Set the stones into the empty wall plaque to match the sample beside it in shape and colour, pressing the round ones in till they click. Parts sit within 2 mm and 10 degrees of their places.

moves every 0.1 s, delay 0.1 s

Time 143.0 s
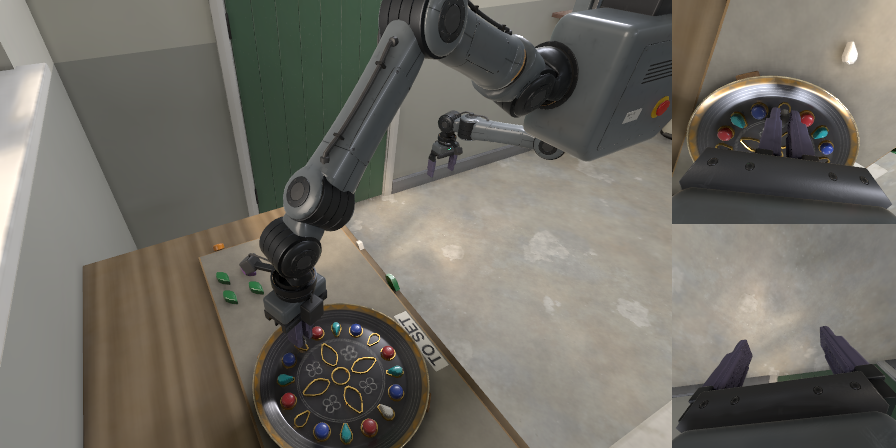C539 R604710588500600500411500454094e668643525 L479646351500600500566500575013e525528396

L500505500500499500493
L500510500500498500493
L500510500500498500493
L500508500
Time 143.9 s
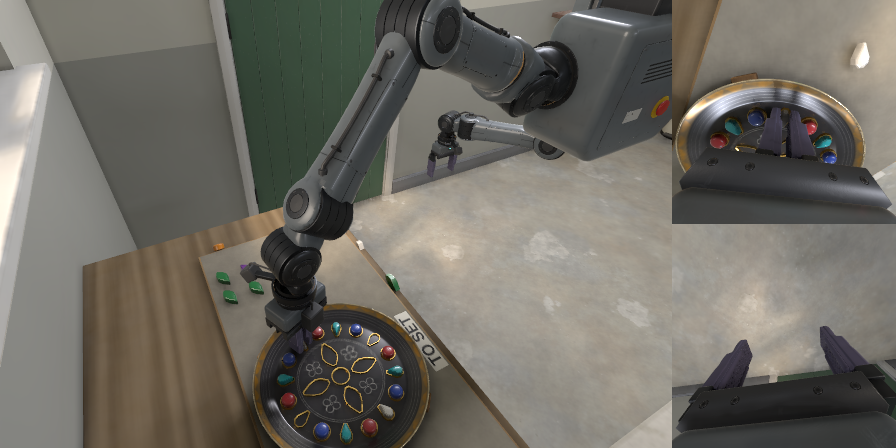C539 R603710588500600500411500454094e668643525 L479651351500600500564500577013e524532395

hold
L500501500500500500510
hold
hold
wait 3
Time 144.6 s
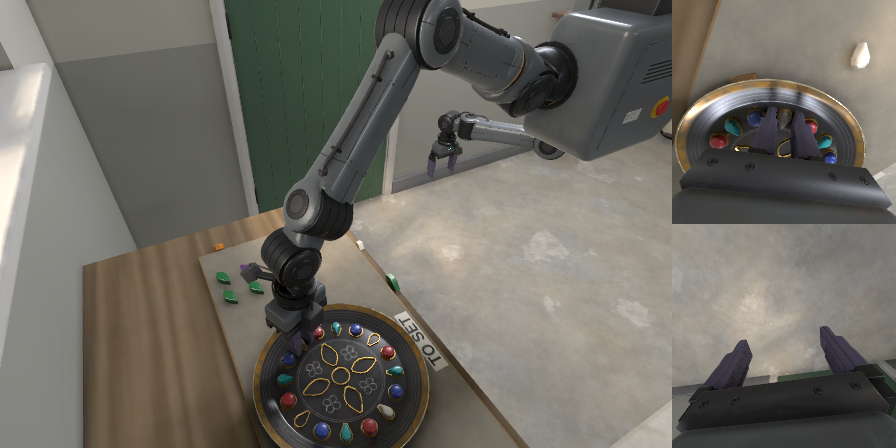C539 R604710588500600500411500454094e668643525 L479651351500600500564500577023e524532395

L500494501
L500484502
L497479512500496500500
L493482530500489500500
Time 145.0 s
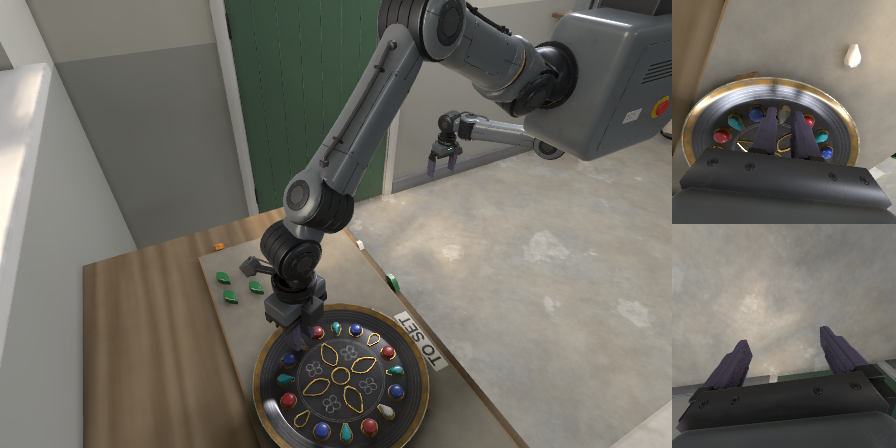C539 R604710588500600500411500454094e668643525 L479647352500600500564500577023e525529396

L489489545500484500500
L488498552500482500500
L490504546500484500500
L493509532500488500500
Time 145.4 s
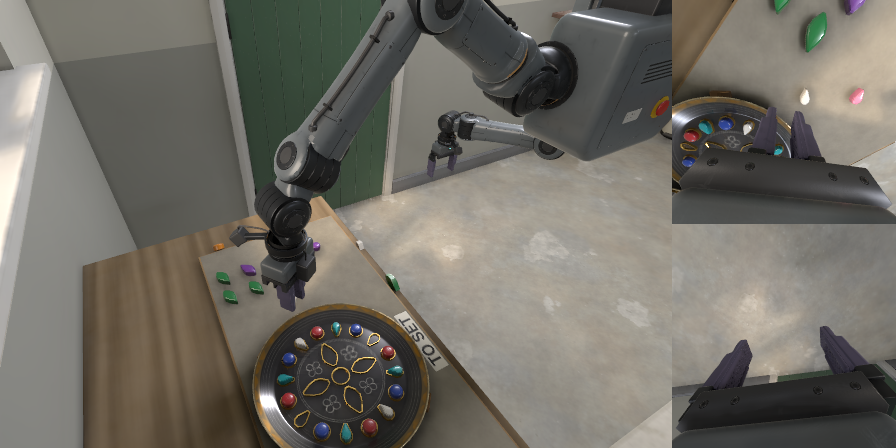C539 R603710588500600500411500454094e668643525 L474643372499600500544500590023e526521402

L495508517500493500500
hold
L500501501500499500500
hold
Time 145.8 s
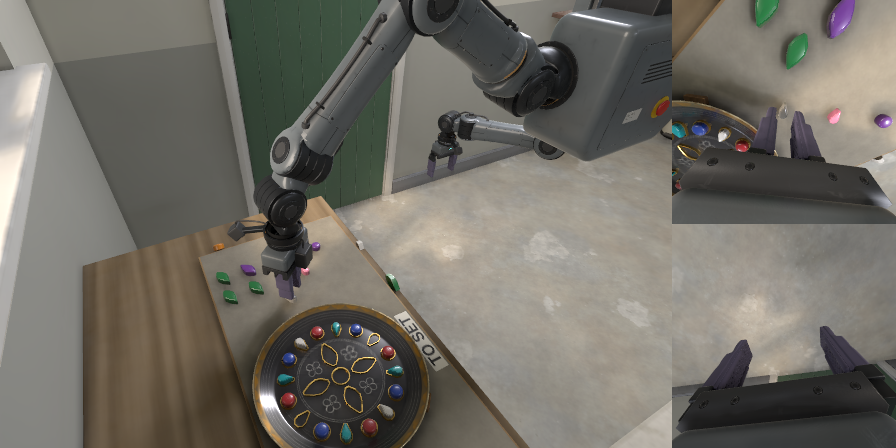C539 R604710588500600500411500454094e668643525 L473646378500600500535500594023e525521404

L500500500
L499504500
L499511500
L500514500500499500500
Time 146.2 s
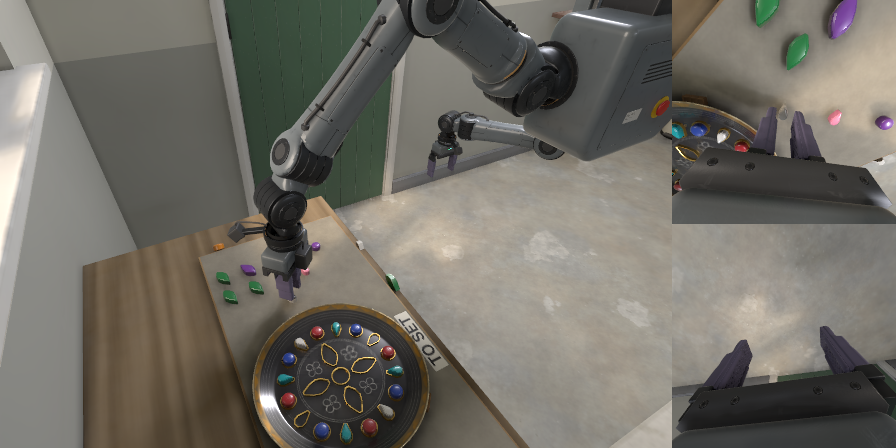C539 R604710588500600500411500454094e668643525 L472647378499600500535500594023e525522404

L500511500
L500507499
hold
L499500500
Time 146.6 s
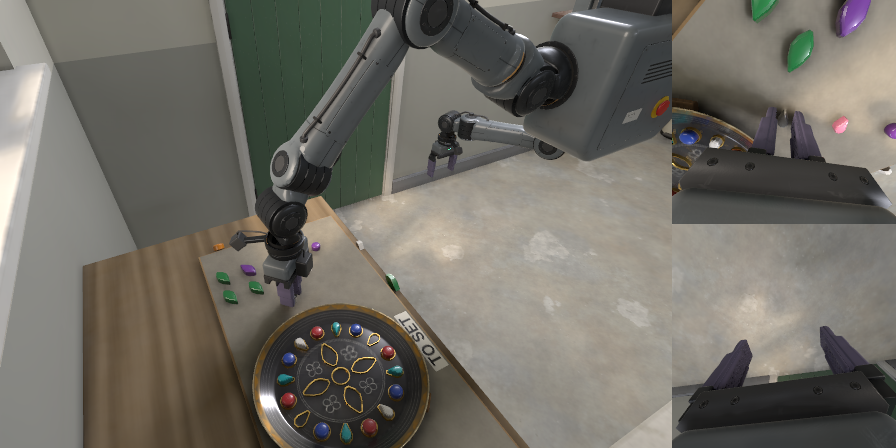C539 R604710588500600500411500454094e668643525 L473651378500600500534500594023e523525403

hold
L500500500
L500500500500500500488
hold
L500500500
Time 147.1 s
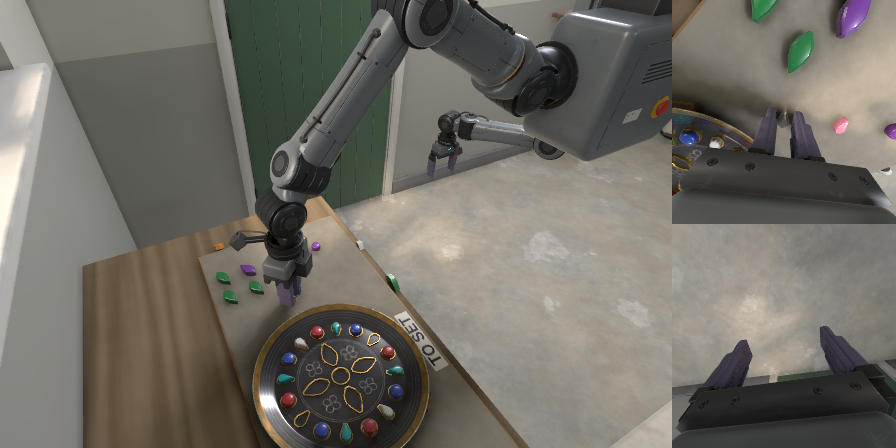C539 R604710588500600500411500454094e668643525 L472651378499600500534500594023e523525403

hold
hold
hold
L500496500
L500489500
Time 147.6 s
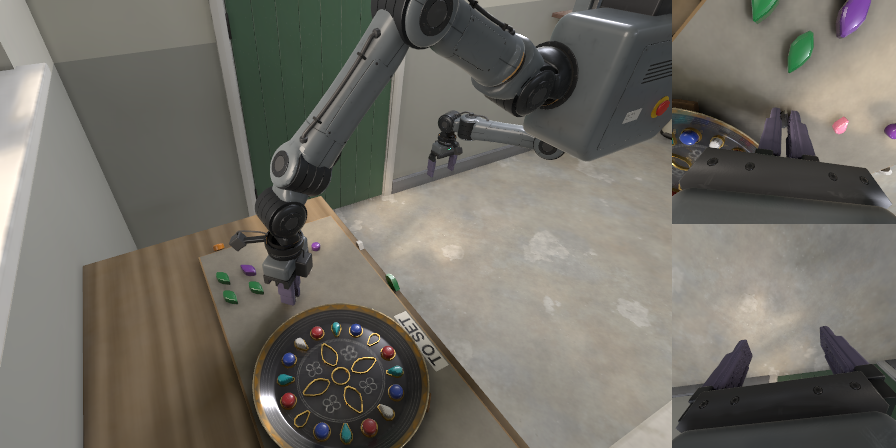C539 R604710588500600500411500454094e668643525 L472651378499600500534500594013e523525403

L503483498500496500500
L508481494501489500500
L517484489501482499500
L525489484500477499500
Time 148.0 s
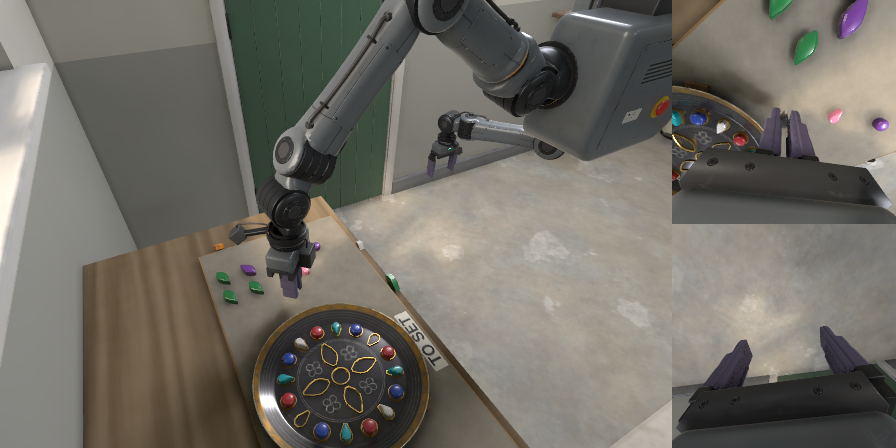C539 R603710588500600500411500454094e668643525 L474645377499600500527500596013e527521402

L532493481500474500500
L535497479500472500500
L536499477500471500500
L536500477500471500500
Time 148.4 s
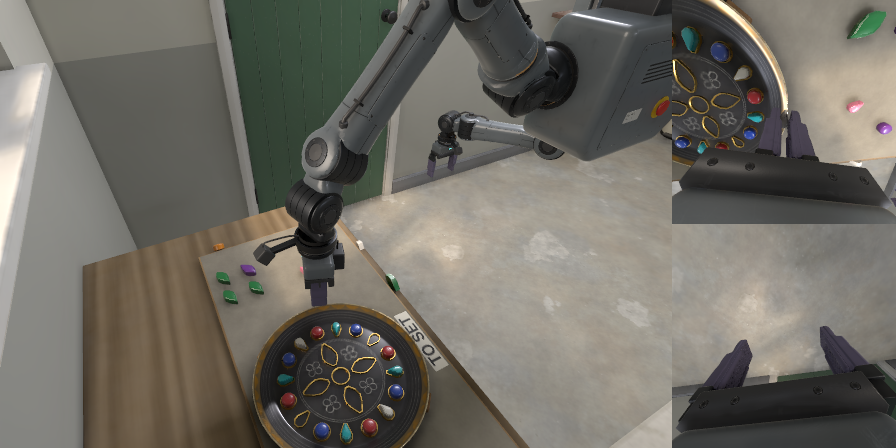C539 R604710588500600500411500454094e668643525 L489642368499600500483500599013e536516397

L536501477500472499500
L534502478500473499500
L531504480500474500500
L526507483500478500500
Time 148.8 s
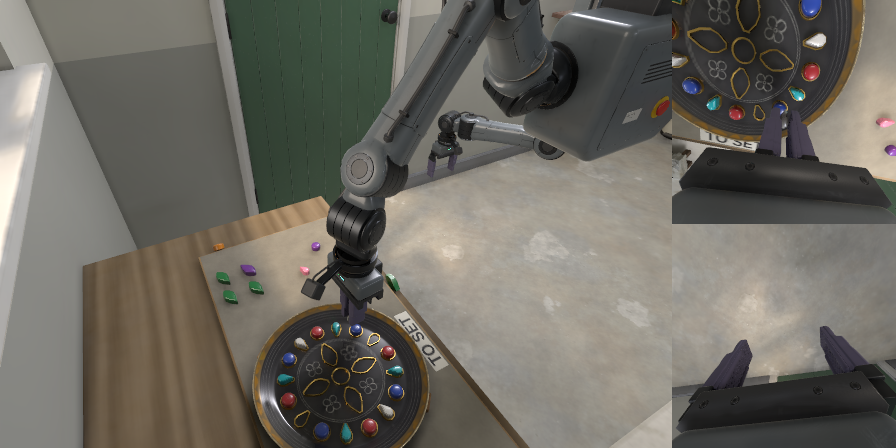C539 R604710588500600500411500454094e668643525 L504642358500600500443500582013e545514390

L520509488500483499500
L512509493500488500500
L505507497500493500500e499503497
Le497501501
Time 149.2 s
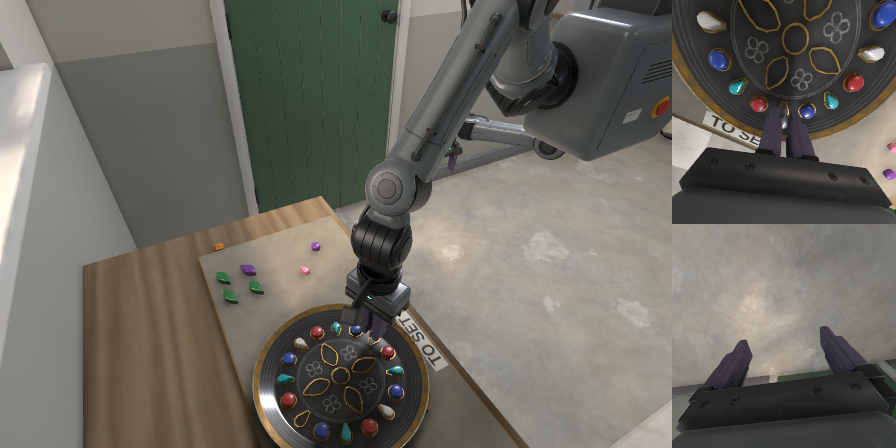C539 R604710588500600500411500454094e668643525 L512646353500600501426499567013e550515385

hold
hold
hold
L500505499500499500493
L499510499500498500493
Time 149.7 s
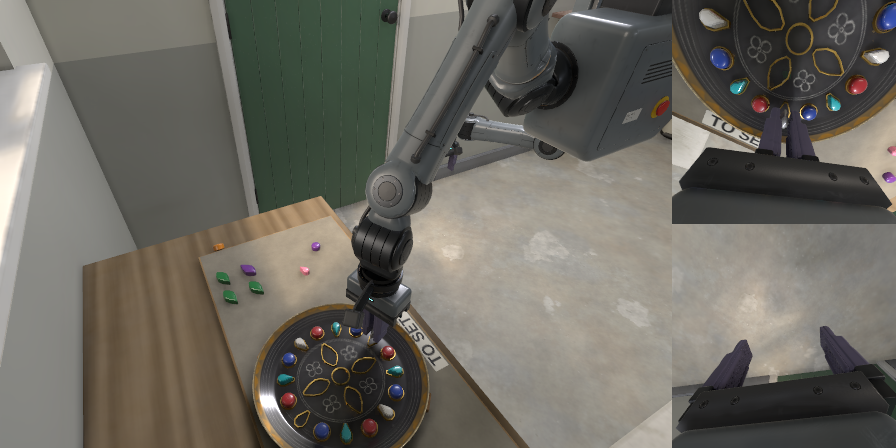C539 R604710588500600500411500454094e668643525 L512646353500600500425500566013e550516385

L499510500500499500493
L500507500
L500506500
L500506500
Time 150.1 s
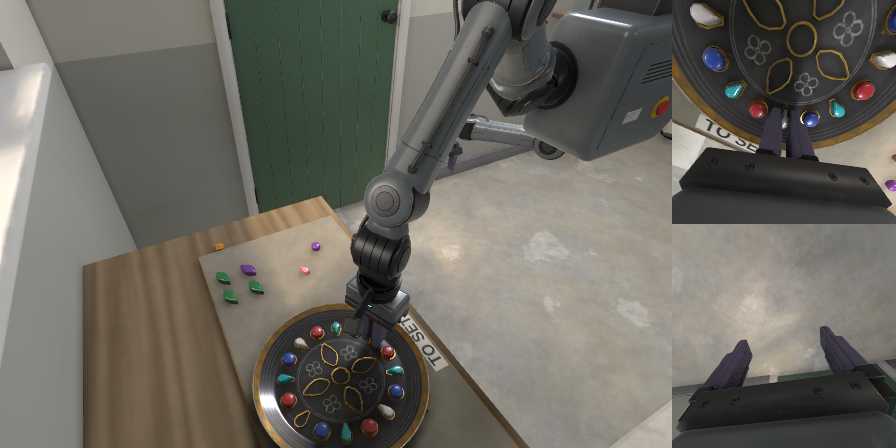C539 R604710588500600500411500454094e668643525 L512650353500600500424500565013e548518383

L500503500
L500501500
hold
hold
L500501500500500500510
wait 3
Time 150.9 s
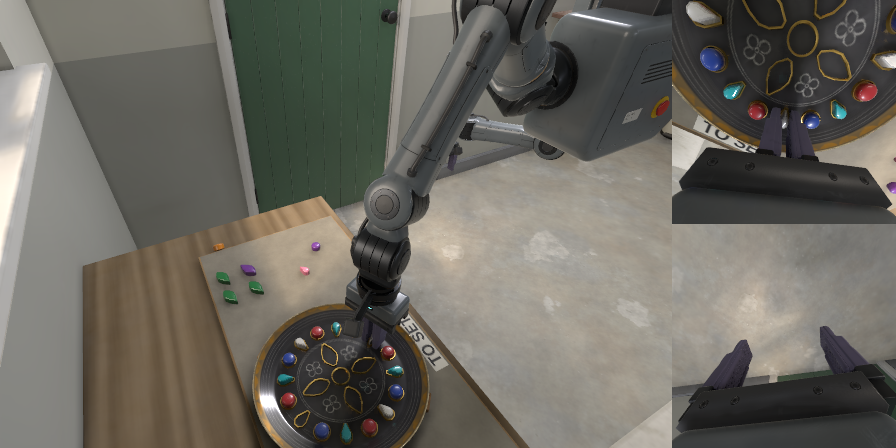C539 R603710588500600500411500454094e668643525 L512651353500600501424500565013e548519383

hold
hold
L500496500
L500489500
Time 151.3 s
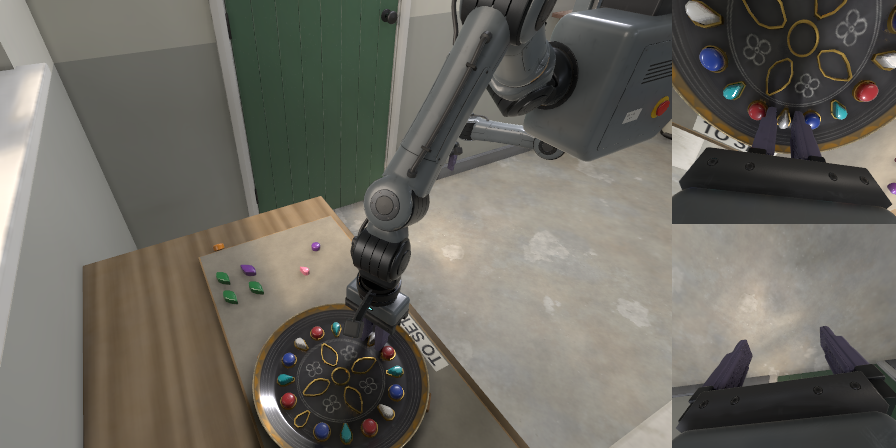C539 R604710588500600500411500454094e668643525 L512651353500600501424500565023e548519383

L500485502500505500500
L500486505500513500500
L500489510500521500500e492487518
L500491517500528500500e485487525
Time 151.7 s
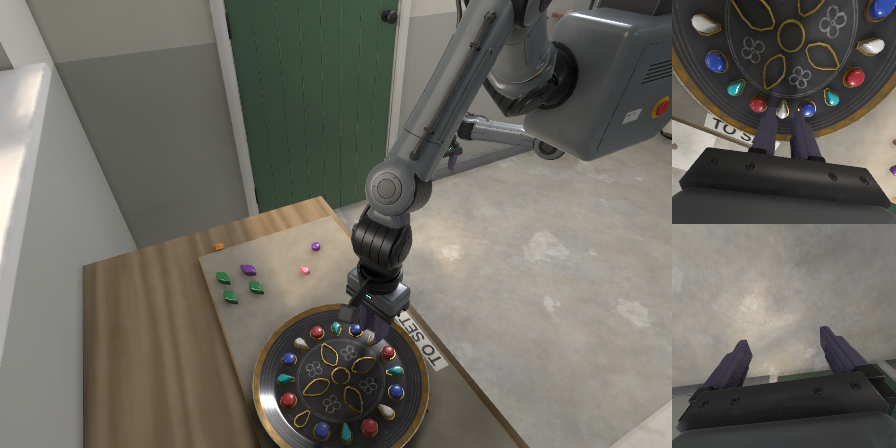C539 R604710588500600500411500454094e668643525 L512646354500600500430500572023e549515386

L501494522500531500500e487488524
L500496524500533500500
L500498524500534500500
L501499524500534500500
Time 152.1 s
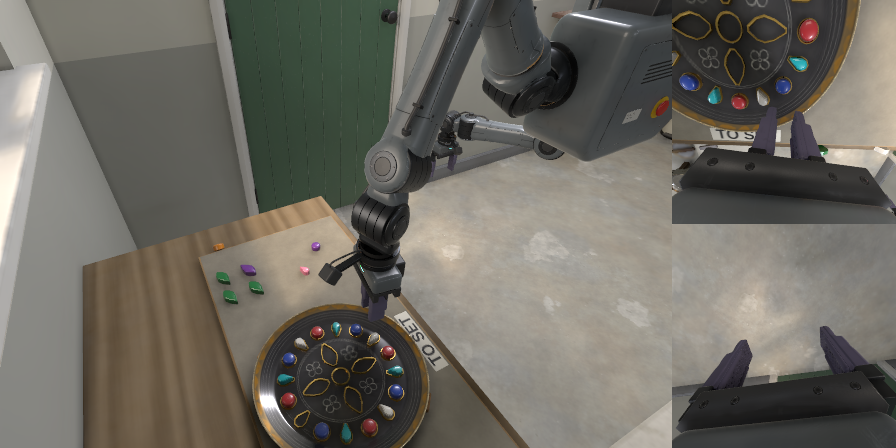C539 R604710588500600500411500454094e668643525 L512643364500600500476500597023e543510396

L500499524501534500500
L500499525501534500500
L500500524500535500500
L500500524500535500500
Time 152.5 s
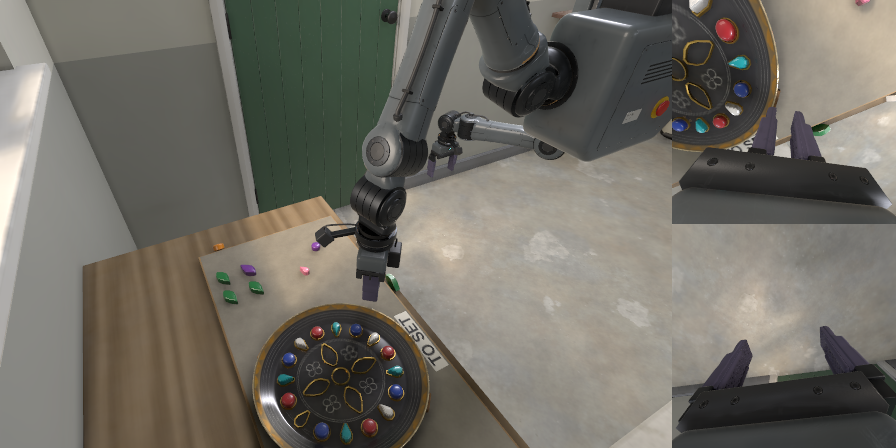C539 R604710588500600500411500454094e668643525 L512642375500600500528500596023e540507404

L501500525500534500500
L500500525500534500500
L500500524500534500500
L500500524500534500500
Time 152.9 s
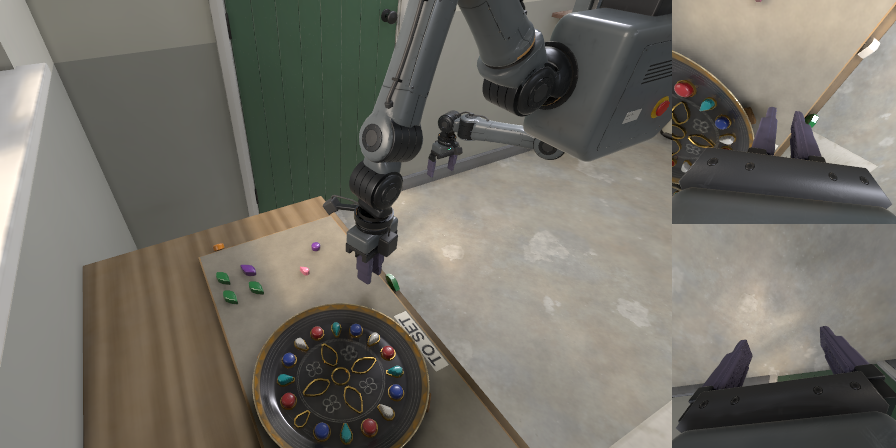C539 R604710588500600500411500454094e668643525 L512642385500600500573500569023e536505412

L501500525501534500500
L500500525501534500500
L500500524500535500500
L500500524500535500500
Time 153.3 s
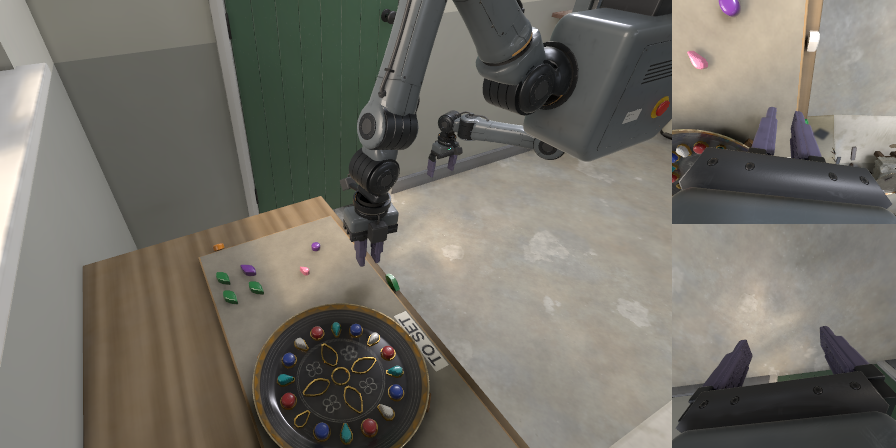C539 R604710588500600500411500454094e668643525 L512642396500600500597500523023e534503420

L500500525500534500500
L501500525500534500500
L500501524500534500500e500497510
L500502524500534500500e504497497
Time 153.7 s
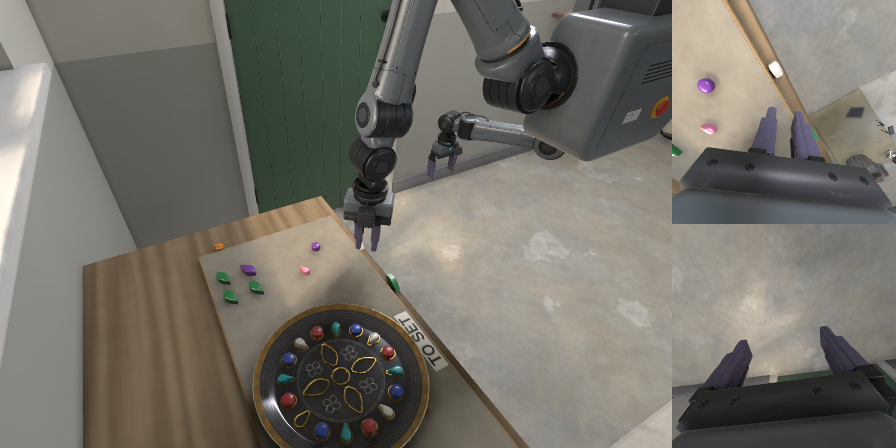C539 R604710588500600500411500454094e668643525 L512643407500600500596500471023e533502428

L500504523500534500500e502499495
L500507522500533500500
L500510519500530500500
L500511515500526500500
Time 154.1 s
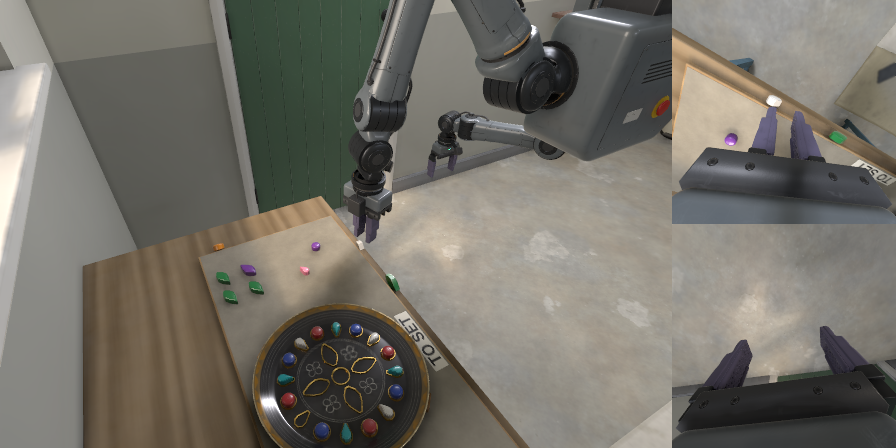C539 R604710588500600500411500454094e668643525 L512645417500600500569500428023e533502428

L501511510500521500500
L500508505500514500500
L500505502500508500500
hold
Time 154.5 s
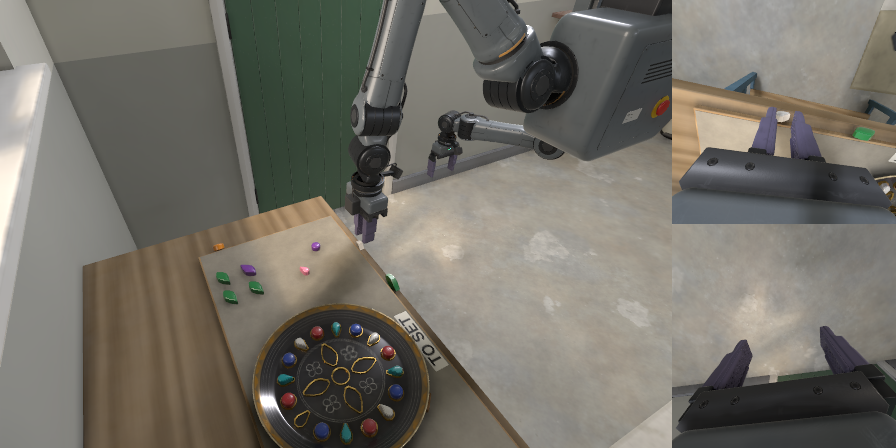C539 R604710588500600500411500454094e668643525 L512649421500600500547500411023e529505430

hold
L500500500
hold
L500500500500500500510
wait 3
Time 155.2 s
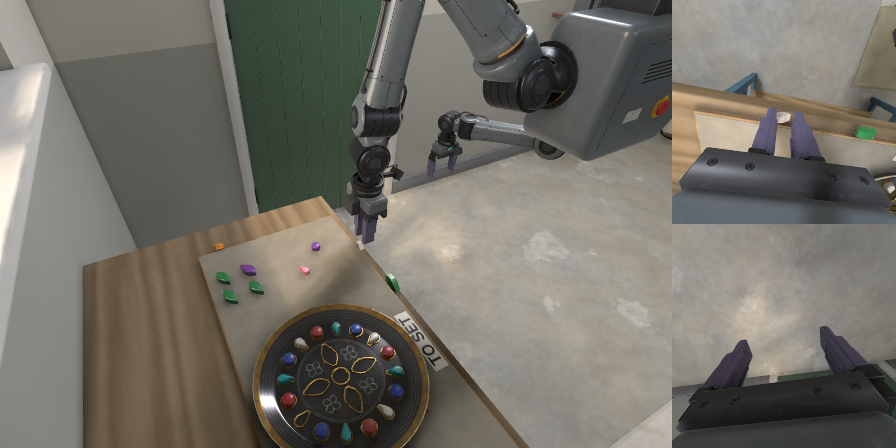C539 R604710588500600500411500454094e668643525 L512649421500600500545500411023e529506430

hold
hold
L500505500500501500500
L500513500500502500500
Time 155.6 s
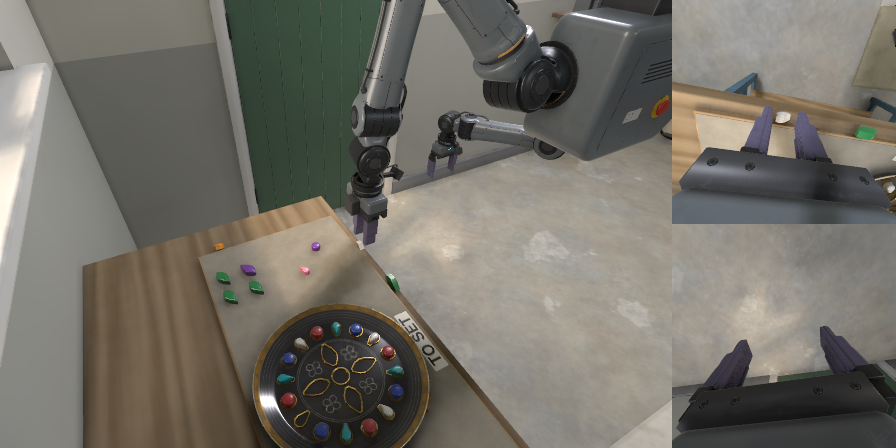C539 R604710588500600500411500454094e668643525 L512650421499600500545500411033e529506430

L500516500500502500500
L500513500
L500508500500501500500
hold
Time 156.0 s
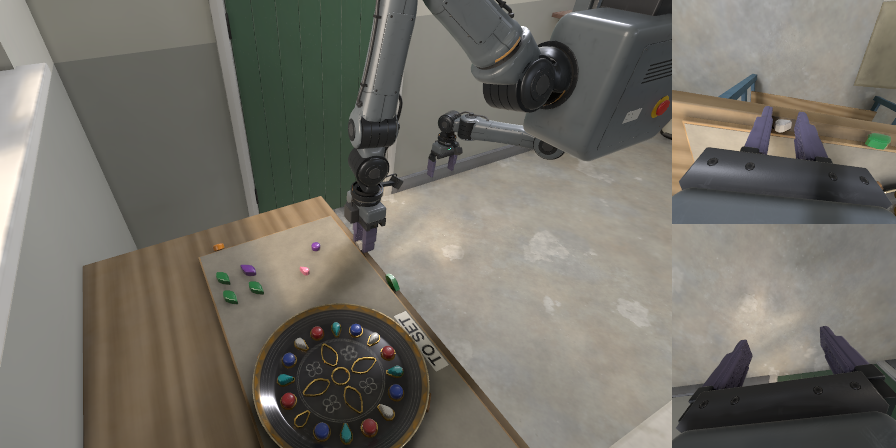C539 R604710588500600500411500454094e668643525 L512655421500600500543500410033e524510428

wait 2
L500500500500500500497
hold
L500500500500500500497
L500500500500500500497
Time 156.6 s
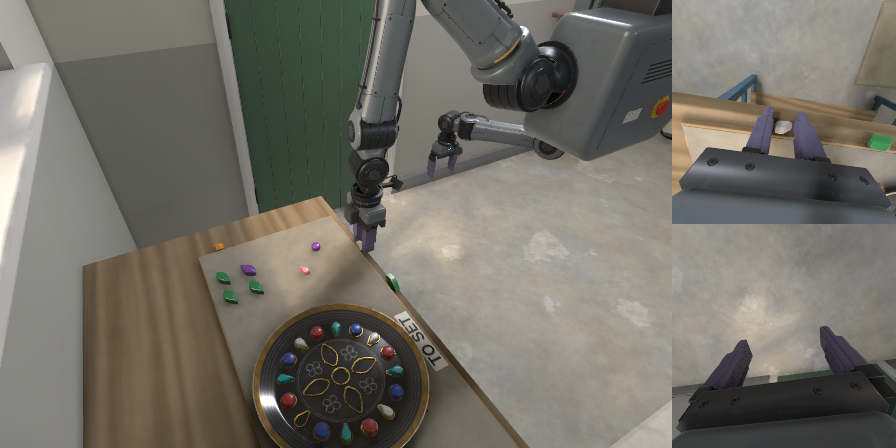C539 R604710588500600500411500454094e668643525 L512656421500600500542500409030e524511428

L500500500500500500497
L500500500500500500497
L500500500500500500497
hold
hold
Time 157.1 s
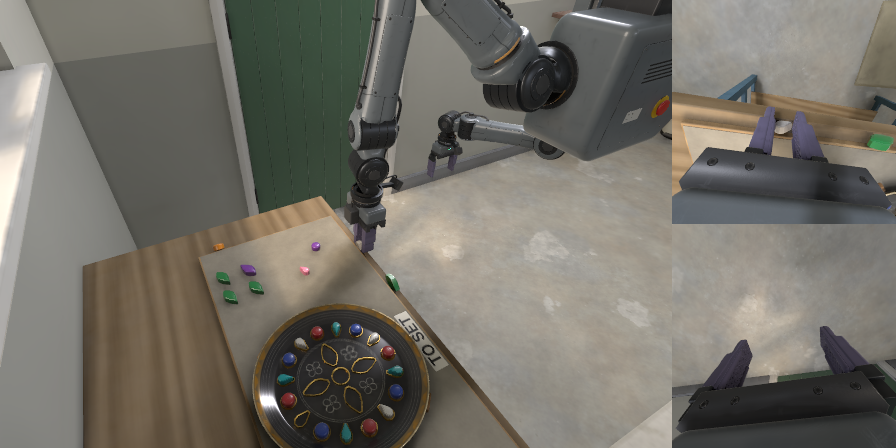C539 R604710588500600500411500454094e668643525 L512656421500600500542500409027e524511428

hold
L500500500500500500497
hold
L500500500500500500497
L500500500500500500497
L500491500500500500497
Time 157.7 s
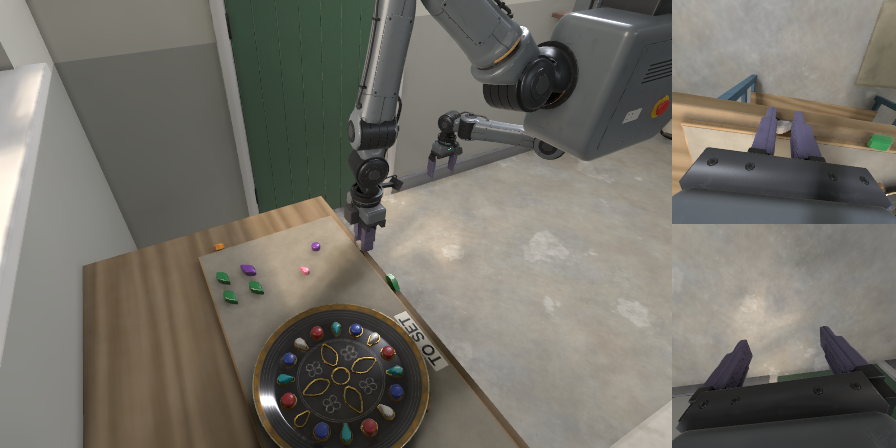C539 R604710588500600500411500454094e668643525 L512656421500600500542500409023e524511428

L500475500500500500497
L500471500502497497497
L499481500504492493497
L498489498506488489497
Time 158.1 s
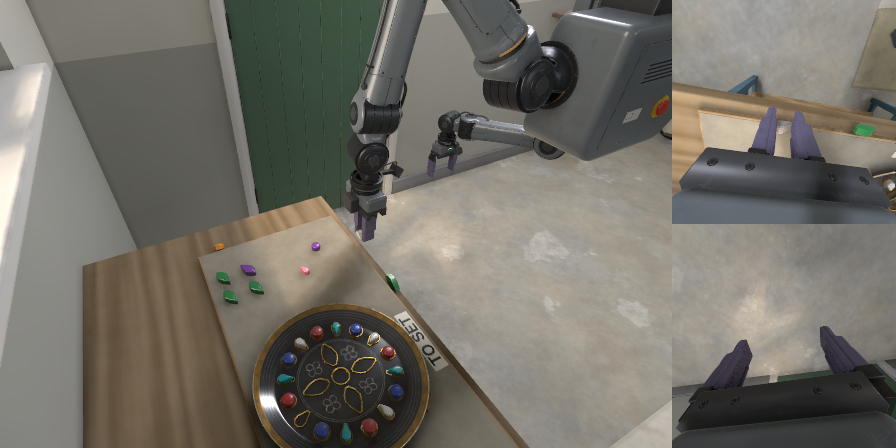C539 R604710588500600500411500454094e668643525 L512647421503600502546501411023e530504430

L496491498509486486497
L494492496511484485497
L492494495512482484497
L490495495514481485497
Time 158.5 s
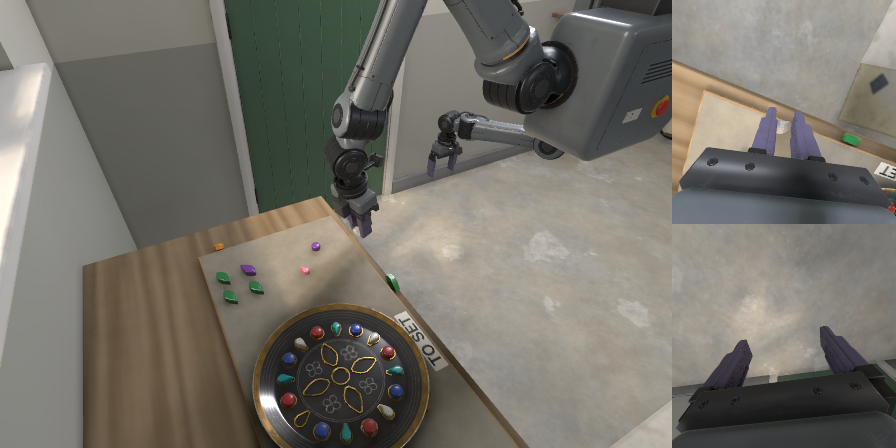C539 R603710588500600500411500454094e668643525 L510643420521596519565501424023e531505423

L489497495515481486497
L489499494516482487497
L489500494517482488497
L490501494517482490497
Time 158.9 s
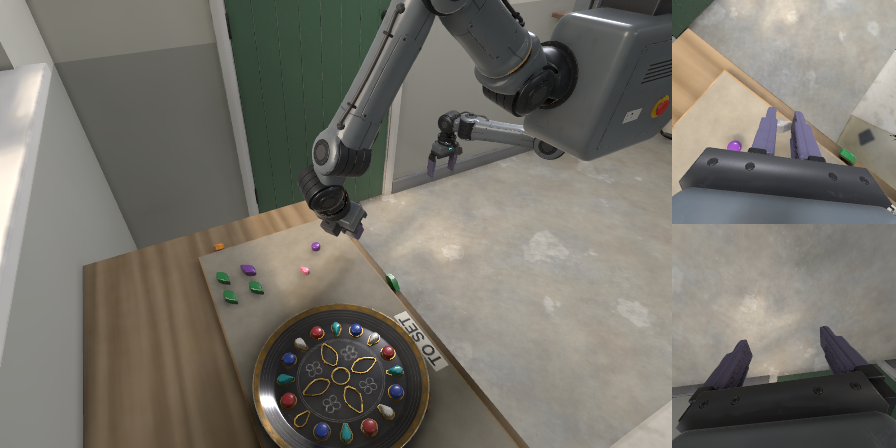C539 R603710588500600500411500454094e668643525 L506642418530585544582500442023e530515405

L490502495517483492497
L491503495516484494497
L492504496516485495497
L492505497516485495497e520541464
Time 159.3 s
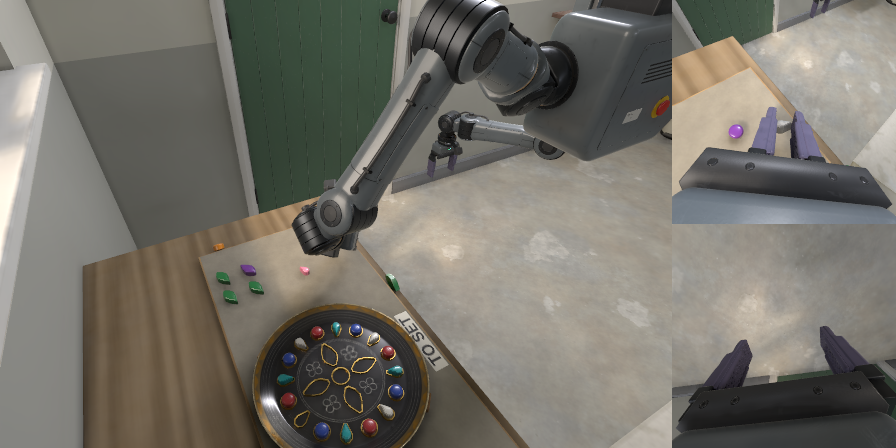C539 R604710588500600500411500454094e668643525 L501642415524564573595501468023e535531384

L493506498515486497497
L495506498514487498497
L497506499511490498497
L498505500507493499497
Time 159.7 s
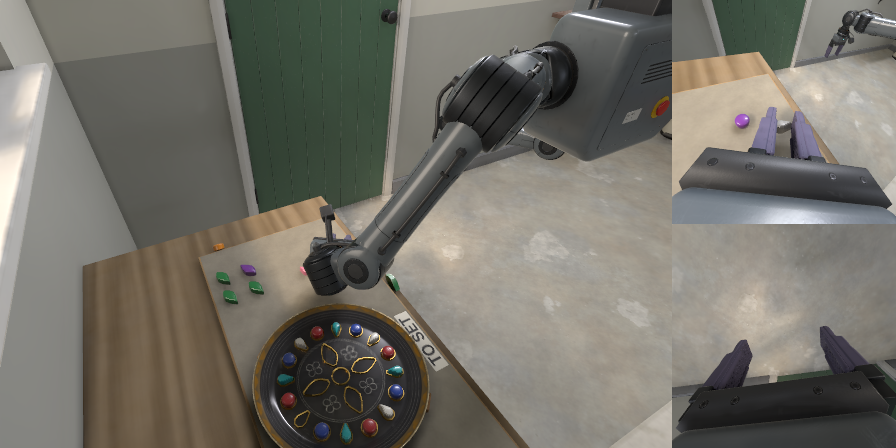C539 R604710588500600500411500454094e668643525 L498645414511545589599500488023e545548370

L498505500504496500500
L499508500
L500508500
L500505500
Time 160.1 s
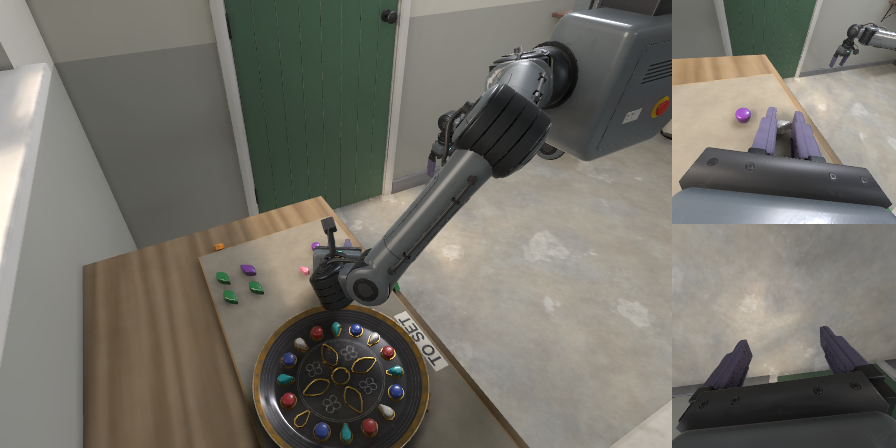C539 R603710588500600500411500454094e668643525 L498648414506540591600500493023e549556366

L500502500
hold
hold
L500500500500500500510
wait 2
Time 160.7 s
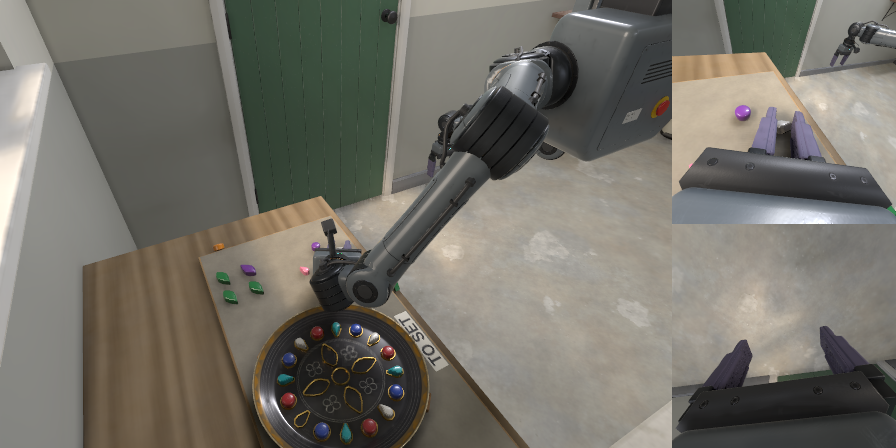C539 R604710588500600500411500454094e668643525 L498649414506540591600500493023e548557366

hold
hold
hold
L500496500
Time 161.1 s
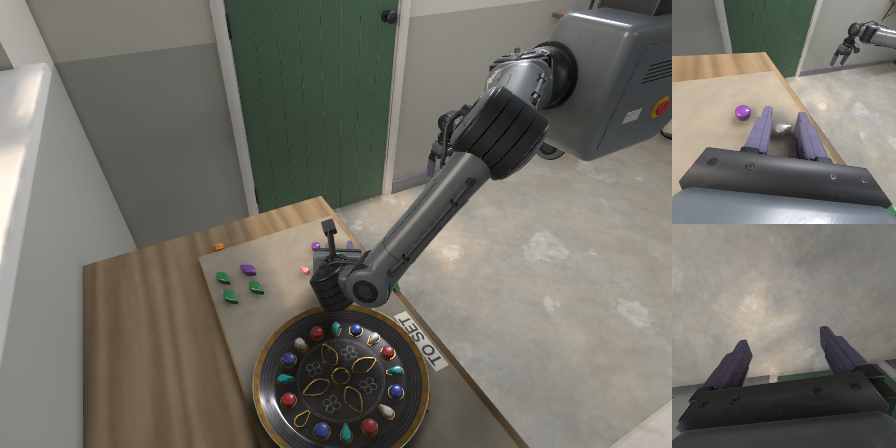C539 R604710588500600500411500454094e668643525 L498649413506540591600500493033e548557366

L500487500
L500483500498497500500
L500489500494491500500
L500495500491484500500
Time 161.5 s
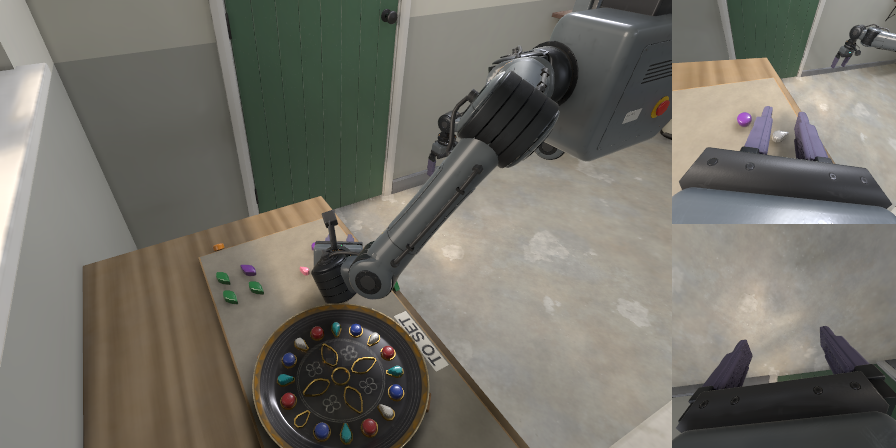C539 R603710588500600500411500454094e668643525 L498644414503543590600500497033e550552366

L500496500488479499500
L500496499486476498500e519460506
L500496498485475496500e511458514
L500496498485474494500e497455525
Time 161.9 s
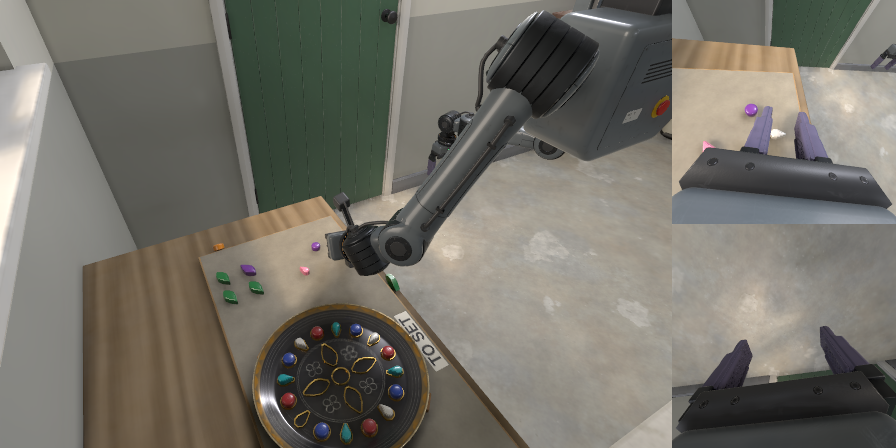C539 R604710588500600500411500454094e668643525 L498642413477559577596500529033e556536368

L499496497486473493500e485456534
L499497496487473492500e478461540
L499500496488473491500e478467542
L499502497489473489500
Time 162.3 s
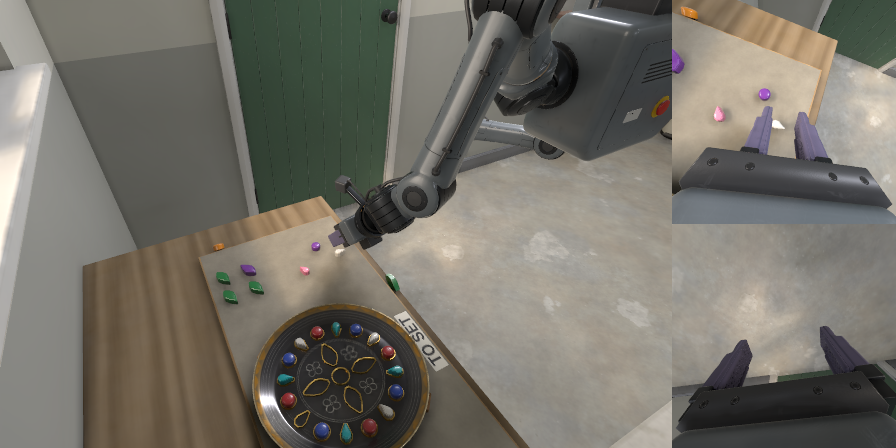C539 R603710588500600500411500454094e668642525 L498641412460575553580500561033e551517382

L500503497490474488500
L500503497490474487500
L500504498492473486500
L499504499494473485500
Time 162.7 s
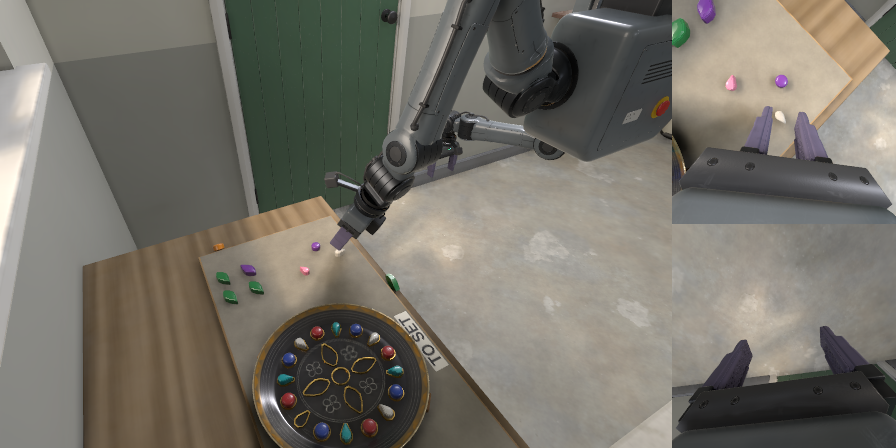C539 R604710588500600500411500454094e668643525 L498642411461590520545500590033e546507397

L500504499495473484500
L500504499497473484500
L500504499499474484500
L500504499500476485500
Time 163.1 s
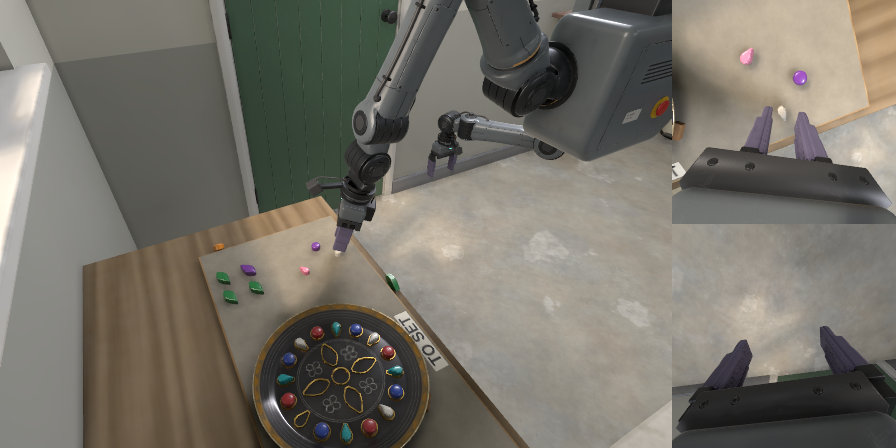C539 R604710588500600500411500454094e668643525 L498644411479598502505499600033e540505407

L499504500500479487500
L500503500501483490500
L500502500501488493500
L500501500501492496500
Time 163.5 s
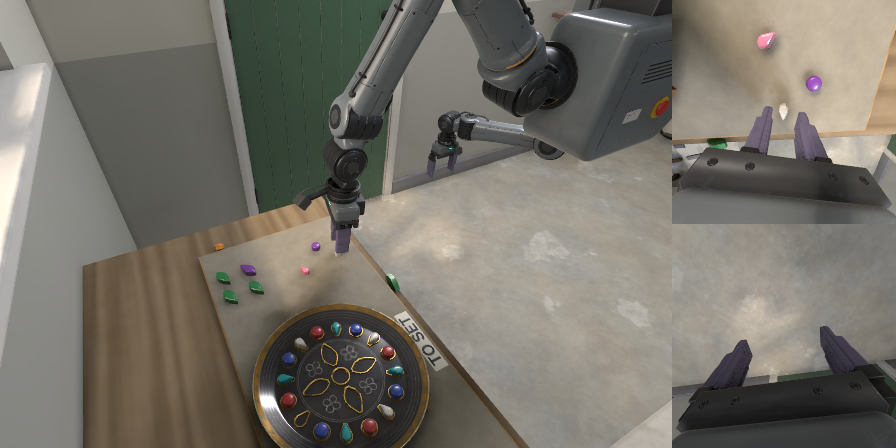C539 R603710588500600500411500454094e668643525 L497645410496600499478500598033e535507409

hold
hold
L501508500500500500500
L501514500500499500500
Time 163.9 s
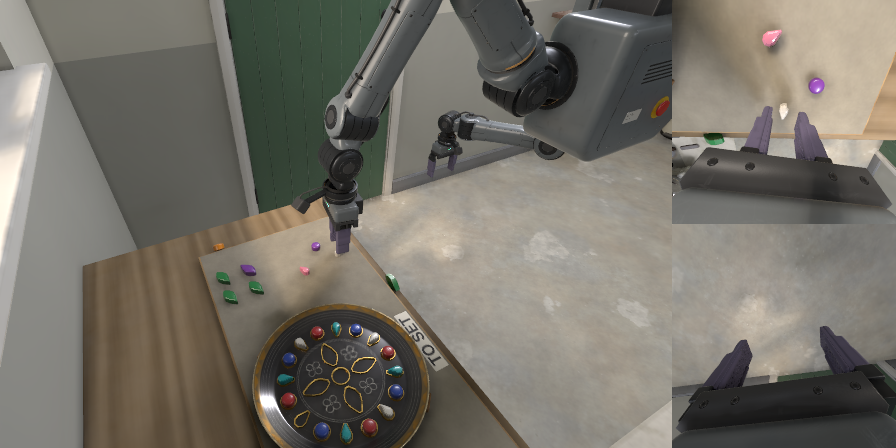C539 R604710588500600500411500454094e668643525 L497646410499600500471500596033e534508409

L501514500
L500509500
L500505500
hold
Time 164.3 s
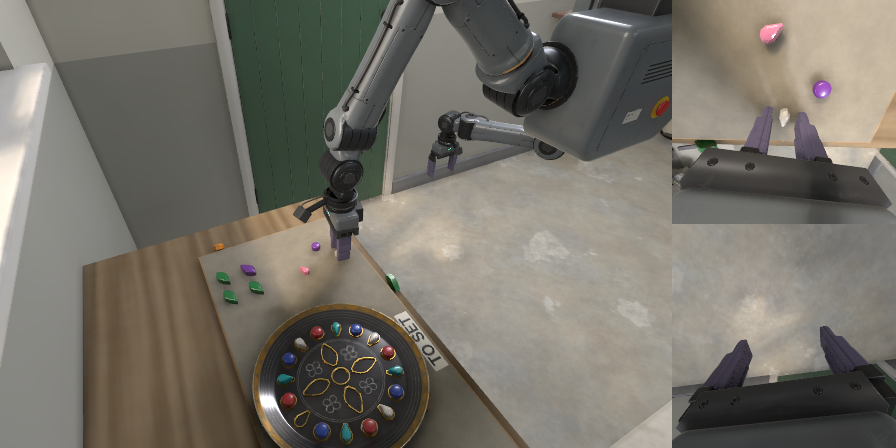C539 R604710588500600500411500454094e668643525 L498651411499600500470500595033e531512408

hold
hold
L500500500500500500478
hold
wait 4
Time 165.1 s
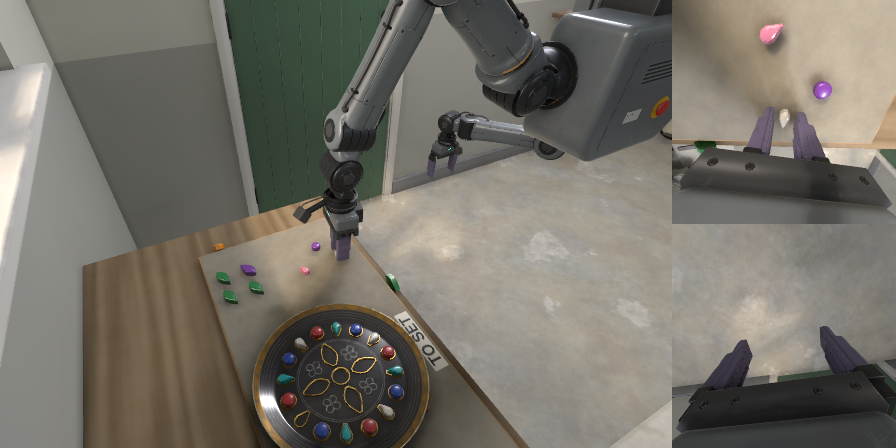C539 R604710588500600500411500454094e668643525 L498652410499600500470500595022e531512408

hold
hold
L500496500
L500489500
L499483495500499500500
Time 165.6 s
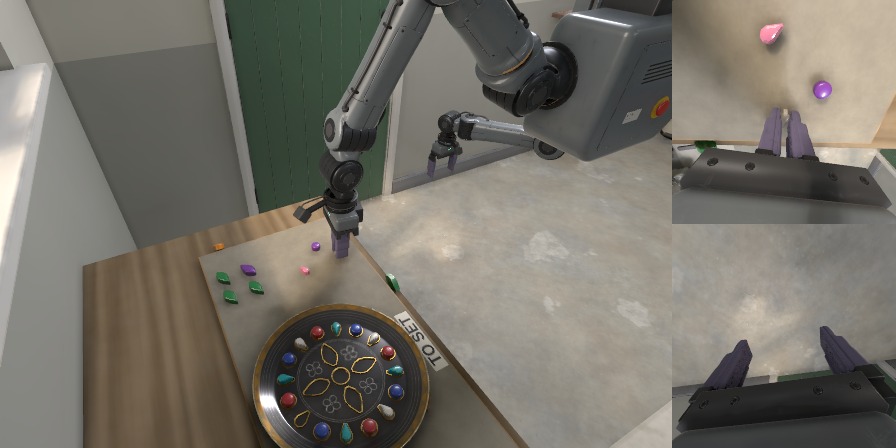C539 R604710588500600500411500454094e668643525 L498651410499600500470500595013e531512408

L498480487500496499500
L495482475500494499500
L493488463500493500500
L492494454500493500500
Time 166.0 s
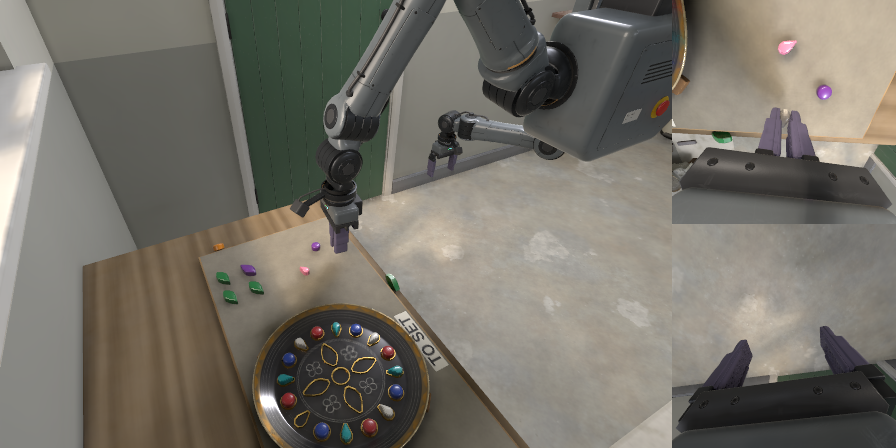C539 R604710588500600500411500454094e668643525 L497643405500600500465500594013e537507408

L491497450500492500500
L491499449500492500500
L491500448500492500500
L491501448500492500500
